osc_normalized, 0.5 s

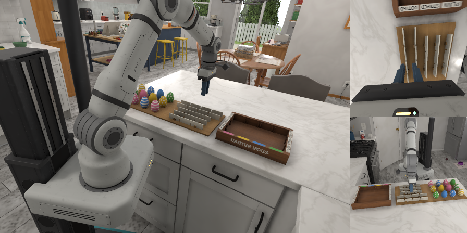R 347 490 117, 0 -1 -100, -38 -93 1, 20. Base. Camera 322 -434 475, -11 87 -48, 99 16 6

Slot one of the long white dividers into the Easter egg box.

[0.001, 0.018, -0.055, 0.000, 0.000, 0.000, 0.64, 0.000, 0.000, 0.000]
